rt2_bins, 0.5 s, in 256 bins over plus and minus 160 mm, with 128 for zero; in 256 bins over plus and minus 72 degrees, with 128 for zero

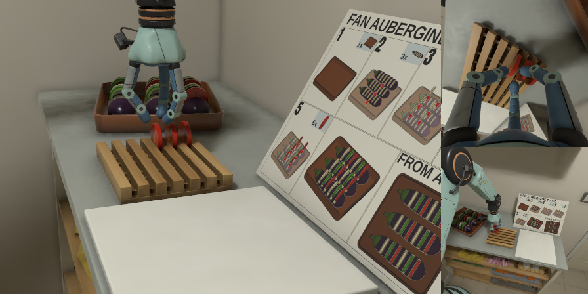R 485 -62 80, 0 0 -100, 100 0 0, 25, tips 0 -20 147, 18 10 147, -18 11 146. Base. Camera 246 -970 346, 34 88 -33, 93 -36 2

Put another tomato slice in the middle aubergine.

0 128 128 114 128 128 128 241 128 136 128 122 124 129 133 124 128 128 128 128
